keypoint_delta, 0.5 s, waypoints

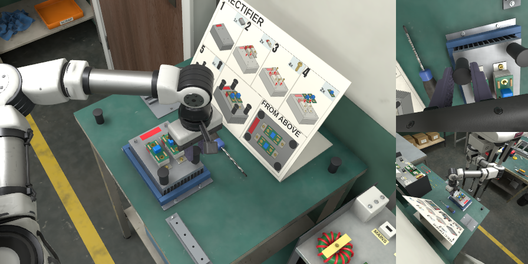R -6 798 540, -1 100 1, -83 0 -56, 25. Base. Camera 906, 0 80 60, 100 0 0

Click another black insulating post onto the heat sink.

R502508497494500498506500506 B500500500
